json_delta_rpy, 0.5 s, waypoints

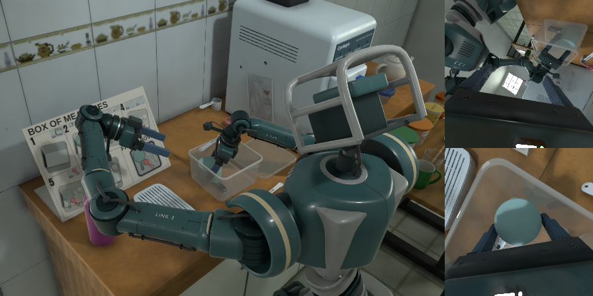R 530 -22 51, 24 32 -92, 77 -64 -2, 89. L 473 199 267, -46 -79 -41, 89 -39 -24, 108. Base. Camera -353 658 956, 62 -51 -59, -59 -80 6

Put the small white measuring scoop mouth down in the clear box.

{"right": {"position": {"x": 0.1, "y": -0.1, "z": 18.0}}, "left": {"rotation": {"roll": 0.1, "pitch": 0.0, "yaw": 0.0}}, "base": {"forward": 0.0, "left": -0.1, "turn_left": 0.0}}
